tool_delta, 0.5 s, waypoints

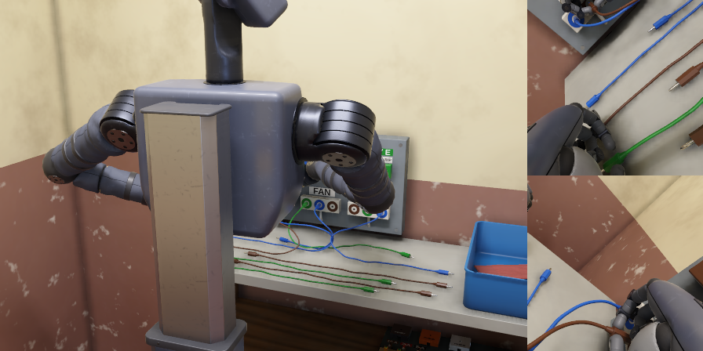R 8 593 1684, -24 93 29, -83 -35 44, 0, tips 16 37 105, 19 56 107, 7 45 63, -10 42 56, -22 41 51. L -168 672 1524, -7 100 6, -40 3 -92, 9, tips 17 -30 106, 18 -64 108, 6 -44 74, -10 -40 66, -21 -39 60. Base. Camera 673, 0 28 96, 100 2 0

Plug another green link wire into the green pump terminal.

R488500496500494501501t504521487i505480486m500500500r500500500l500500500 L501500507500500500499t500500500i500500500m500500499r500500499l500500500 B500500500
